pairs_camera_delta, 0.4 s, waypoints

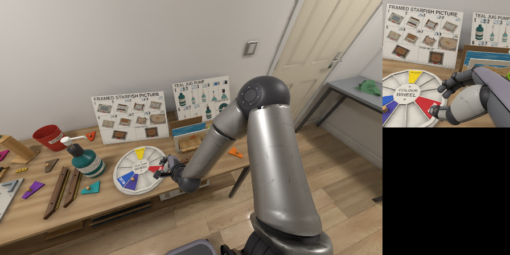R -125 168 569, -67 47 57, 8 -71 70, 21, tips 12 22 105, 20 56 106, 5 56 105, -8 34 55. Base. Camera 700, 0 -70 -71

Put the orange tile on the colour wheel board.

position x=+148 y=-26 z=+38 rotation rx=+0.0 ry=+2.1 rz=+4.4 grip=+1 thumb thumb_x=+0 thumb_y=+0 thumb_z=+0 index index_x=+0 index_y=+0 index_z=+0 middle middle_x=+0 middle_y=+0 middle_z=+0 ring ring_x=+0 ring_y=+0 ring_z=+0 | base forward=+0 left=+0 turn_left=+0.0
